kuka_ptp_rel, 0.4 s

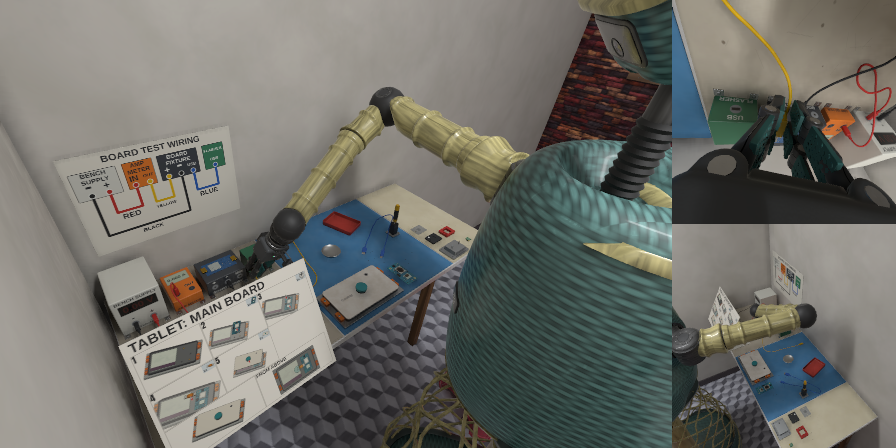R joints 98 50 56 118 45 57 -56, 733 -220 98, 52 -1 -86, 51 80 30, 11. Torso joints 762. Base. Camera 327 486 853, 18 -79 -59, -97 -25 4

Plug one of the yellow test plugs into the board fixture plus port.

PTP_REL {A1 -1.46, A2 -13.31, A3 1.91, A4 -15.16, A5 29.31, A6 1.78, A7 -15.24}
GRIP(0.1)
SET_torso({t1 -1.9})
